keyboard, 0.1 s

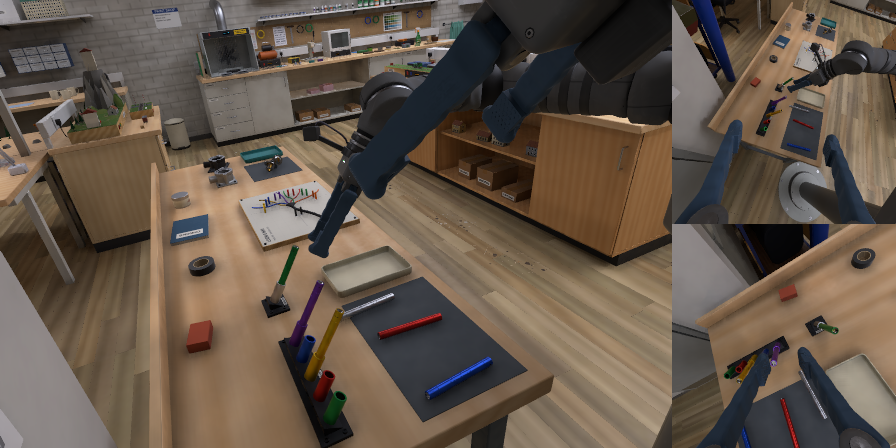R -63 339 583, -53 82 -20, -10 17 98, 44. L 71 95 291, -35 73 59, 84 -4 54, 124. Camera 524, -5 47 88, 99 10 0

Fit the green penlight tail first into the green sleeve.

R> a7 f6 w18
